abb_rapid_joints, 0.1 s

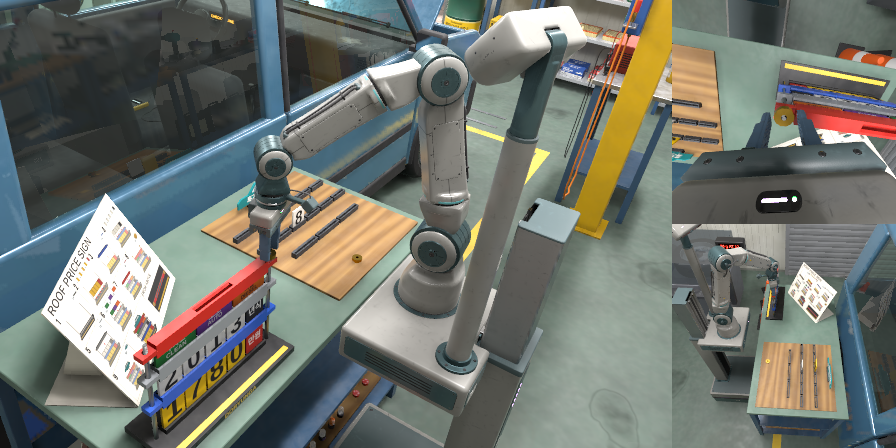R joints -6 7 36 120 -5 54 31, 352 244 1128, 0 0 -100, -24 97 0, 37. Torso joints 600. Base. Camera -256 1067 1905, 40 -72 -56, -84 -53 9
MoveAbsJ [-5.7,6.5,36.4,120.3,-4.9,54.3,30.6], vmax, fine, tool0;
g_MoveTo 36.7;
Set_torso [599.5];
Set_base [0.0,0.0,0.0];

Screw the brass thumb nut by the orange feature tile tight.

MoveAbsJ [-3.8,6.9,38.7,120.2,-5.6,54.5,4.2], vmax, fine, tool0;
